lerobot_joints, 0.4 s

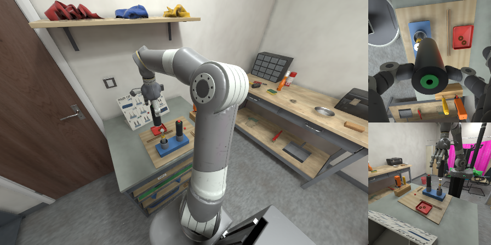R joints 58 19 59 90 -45 94 -13, 571 -100 1223, 4 -1 -100, 98 -22 4, 42, tips 0 -34 159, 30 95 176, 0 31 161, -30 95 176. Torso joints 782. Camera 7 107 1658, 59 -44 -68, -60 -80 0
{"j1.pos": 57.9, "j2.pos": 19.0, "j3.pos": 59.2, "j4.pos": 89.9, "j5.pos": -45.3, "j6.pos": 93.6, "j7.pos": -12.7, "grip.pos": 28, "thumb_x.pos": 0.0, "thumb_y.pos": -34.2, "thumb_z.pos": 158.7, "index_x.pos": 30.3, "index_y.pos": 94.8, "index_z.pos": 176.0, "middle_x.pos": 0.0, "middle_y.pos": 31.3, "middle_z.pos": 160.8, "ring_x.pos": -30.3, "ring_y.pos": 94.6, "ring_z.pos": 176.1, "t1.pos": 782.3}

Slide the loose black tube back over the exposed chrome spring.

{"j1.pos": 64.0, "j2.pos": 13.8, "j3.pos": 60.2, "j4.pos": 94.3, "j5.pos": -39.9, "j6.pos": 92.0, "j7.pos": -17.0, "grip.pos": 18, "thumb_x.pos": 0.0, "thumb_y.pos": -17.7, "thumb_z.pos": 150.6, "index_x.pos": 30.3, "index_y.pos": 94.7, "index_z.pos": 176.1, "middle_x.pos": 0.0, "middle_y.pos": 6.6, "middle_z.pos": 147.9, "ring_x.pos": -30.3, "ring_y.pos": 94.6, "ring_z.pos": 176.1, "t1.pos": 782.4}
